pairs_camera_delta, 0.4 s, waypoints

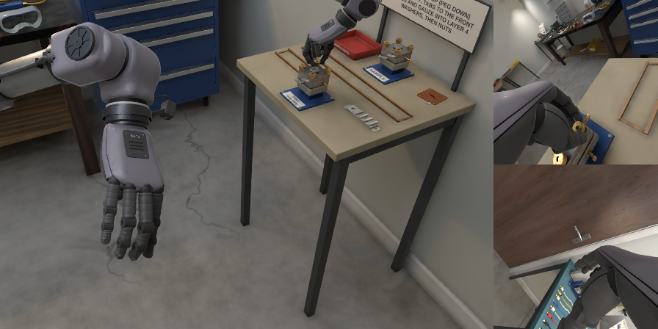R -172 85 660, -38 87 31, 56 49 -67, 96, tips 15 -12 123, 26 105 124, 5 106 125, -16 106 122, -40 102 103. L 213 -315 1411, -3 75 66, 100 0 5, 14, tips 15 -32 125, 22 -61 126, 5 -61 125, -12 -43 55, -28 -40 51. Base. Camera 797, 3 -75 -66

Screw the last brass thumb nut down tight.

R: position x=+0 y=+0 z=+0 thumb thumb_x=+0 thumb_y=+0 thumb_z=+0 | L: position x=+0 y=-1 z=+0 rotation rx=+1.5 ry=-31.8 rz=-28.2 grip=+6 thumb thumb_x=+1 thumb_y=+3 thumb_z=+0 index index_x=+0 index_y=-5 index_z=+0 middle middle_x=+0 middle_y=-3 middle_z=+0 ring ring_x=+0 ring_y=+1 ring_z=+1 little little_x=+0 little_y=+1 little_z=+1 | base forward=+0 left=+0 turn_left=+0.0
